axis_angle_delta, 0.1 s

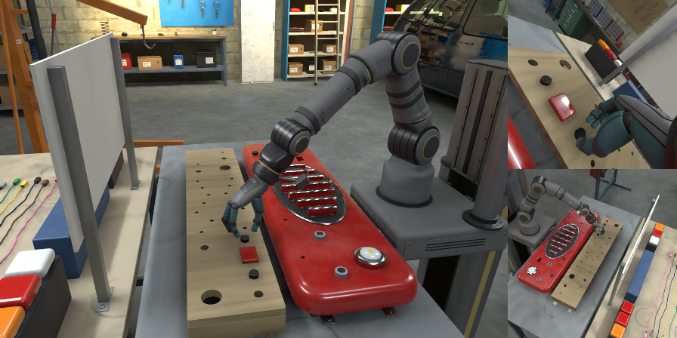R 533 181 935, 0 0 -100, 98 22 0, 27, tips 13 19 104, 18 59 106, 4 59 106. Base. Camera 623 846 1374, -15 -90 -41, -99 16 0

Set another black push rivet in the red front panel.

position: 0.0 0.0 -1.5; gripper: 2.7; thumb: 0.0 0.0 0.0; index: 0.0 0.0 0.0; middle: 0.0 0.0 0.0
